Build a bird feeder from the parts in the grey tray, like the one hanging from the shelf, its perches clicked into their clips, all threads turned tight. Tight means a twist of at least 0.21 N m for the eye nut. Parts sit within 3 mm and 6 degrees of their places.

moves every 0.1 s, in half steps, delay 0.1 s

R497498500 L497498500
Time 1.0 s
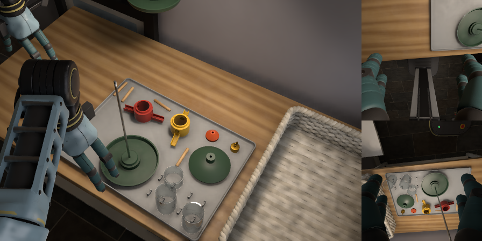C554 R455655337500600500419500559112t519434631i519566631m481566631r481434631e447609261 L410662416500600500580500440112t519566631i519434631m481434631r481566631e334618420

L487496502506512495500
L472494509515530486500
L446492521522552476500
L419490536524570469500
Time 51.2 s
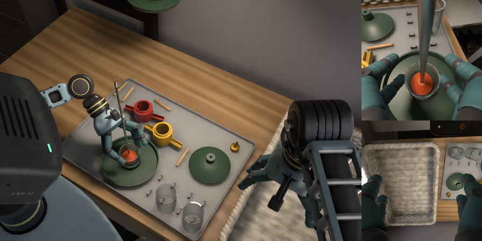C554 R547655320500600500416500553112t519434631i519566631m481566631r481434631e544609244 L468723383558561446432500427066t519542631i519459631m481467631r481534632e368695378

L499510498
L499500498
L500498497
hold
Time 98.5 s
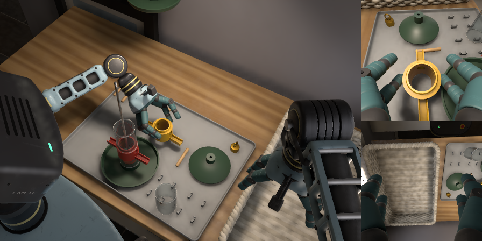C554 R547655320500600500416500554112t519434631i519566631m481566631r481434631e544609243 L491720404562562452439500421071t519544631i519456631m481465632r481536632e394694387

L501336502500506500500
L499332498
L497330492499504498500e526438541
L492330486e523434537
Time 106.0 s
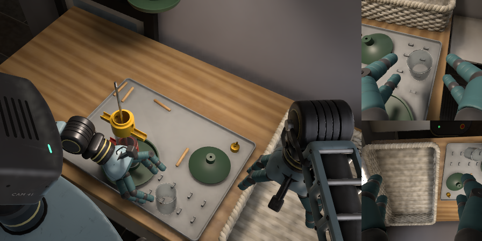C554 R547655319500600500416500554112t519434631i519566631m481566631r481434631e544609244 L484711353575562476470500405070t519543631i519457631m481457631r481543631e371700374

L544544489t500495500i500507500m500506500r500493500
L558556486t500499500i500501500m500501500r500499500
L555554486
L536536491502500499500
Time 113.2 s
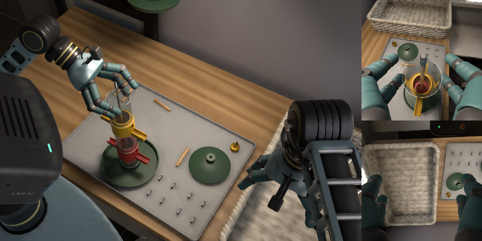C554 R547655320500600500416500554112t519434631i519566631m481566631r481434631e544609244 L468667384573562469461500408066t519541631i519459631m481465632r481536632e372684390

L455452517500492500500
L462432513501482502500
L492422503501474504500m500494499r500504499
L545416486502466506500
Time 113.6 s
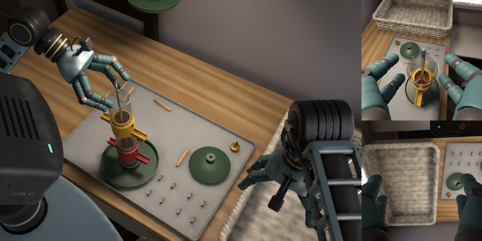C554 R547655320500600500416500553112t519434631i519566631m481566631r481434631e544609244 L463660386574562473466500406066t519541631i519459631m481465632r481536632e371682391

L591418468502462509500e610416569
L624434451502462506500m500498499
L638460437501464502500
L634506428501468492500
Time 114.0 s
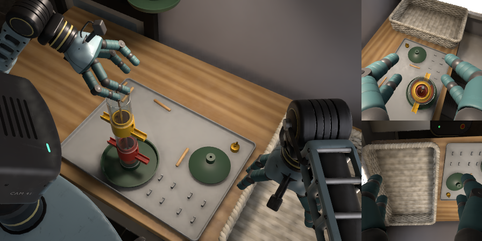C554 R547655320500600500416500554112t519434631i519566631m481566631r481434631e544609244 L475647383574566489486500401066t519541631i519459631m481459631r481540631e386669401

L619550425502472483500
L598594428501474479500
L579622435500472477500
L563638447501464482500
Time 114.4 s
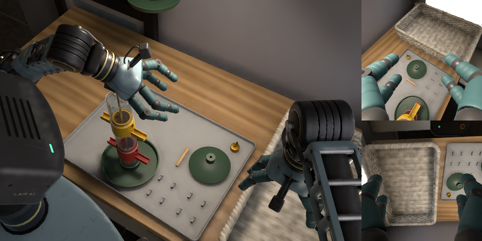C554 R547655319500600500416500554112t519434631i519566631m481566631r481434631e544609243 L497653372578562504505501400066t519541631i519459631m481459631r481540631e404667402

L553644457500454487500
L544644469499444496500
L541642481498434501500
L538636494496426508500e582580413
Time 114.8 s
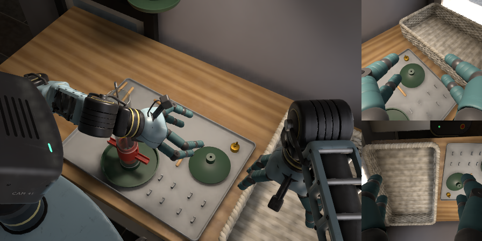C554 R547655319500600500416500554112t519434631i519566631m481566631r481434631e544609244 L508677365579556525530500405066t519541631i519459631m481459631r481540631e412680395

L536630505493422510500e578590388
L536624518491422512500e565592370
L535616529492428509500e548580368
L531598537495448506500e528560388
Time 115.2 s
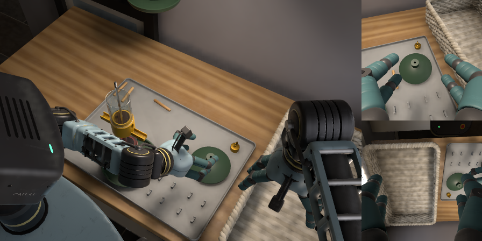C554 R547655319500600500416500554112t519434631i519566631m481566631r481434631e544609244 L515699367558561554568499427066t519541631i519459631m481459631r481540631e425695379

L525576536498468504500e511542419
L515548526e502524450
hold
hold
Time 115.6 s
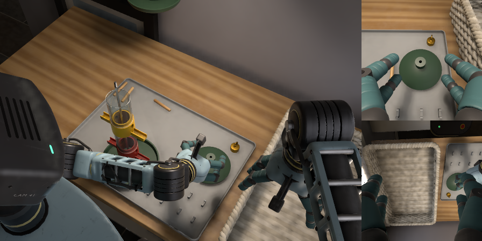C554 R547655319500600500416500553112t519434631i519566631m481566631r481434631e544609244 L520713373542564564584500446066t519541631i519459631m481459631r481540631e429703363

L497502500
hold
hold
hold
L510522520t500494500i500506500m500506500r500494500e499508486
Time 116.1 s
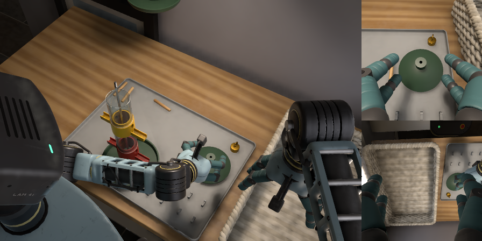C554 R547655319500600500416500554112t519434631i519566631m481566631r481434631e544609244 L520715374542564565584500446066t519541631i519459631m481459631r481540631e428703362

L520544540t500488500i500513500m500512500r500488500e498508484
L527558552t500488500m500512500r500488500
L525554549t500496500i500506500m500506500r500494500
L515536533t500487497i500521495m500521495r500479495
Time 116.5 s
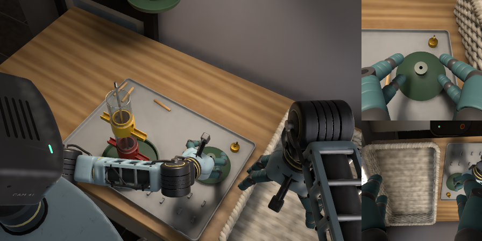C554 R547655319500600500416500554112t519434631i519566631m481566631r481434631e544609244 L523720379541564565584500446047t519531631i519468631m481468631r481532631e428704361

L506518518t500496499i500507499m500507499r500493499
Lt500485496i500520494m500520494r500480494
Lt500504502i500493502m500493502r500507502
Lt500505502m500491503r500509503
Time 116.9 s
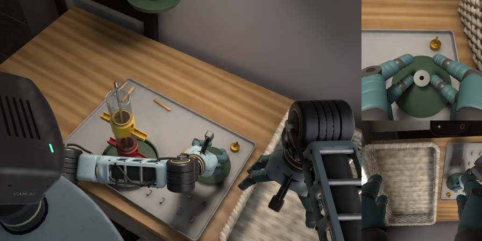C554 R547655319500600500416500554112t519434631i519566631m481566631r481434631e544609244 L525725383542564565584500446025t519522629i519481629m481481629r481519629e428704361

Lm500489503r500511503
Lm500495501r500506501
Lm500510500r500490500
Lm500514498r500486498
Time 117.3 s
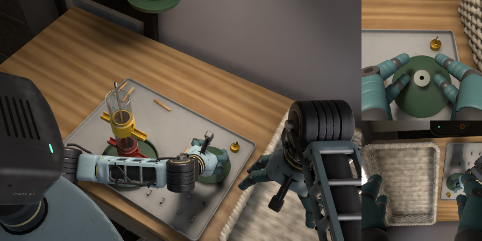C554 R547655319500600500416500553112t519434631i519566631m481566631r481434631e544609244 L525725383542564565584500446037t519527631i519474631m481472632r481528632e428704361

Lm500514498r500486498
Lm500514497r500486497
Lm500515496r500485496
Lr500485495
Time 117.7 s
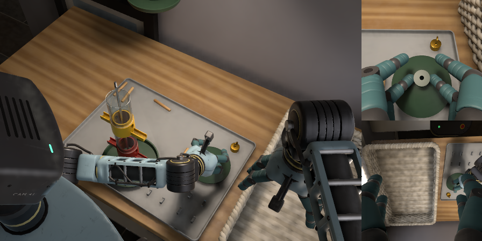C554 R547655319500600500416500554112t519434631i519566631m481566631r481434631e544609244 L525725383542564565584500446038t519527631i519473631m481481631r481519631e428704361

hold
Lm500514495
hold
hold
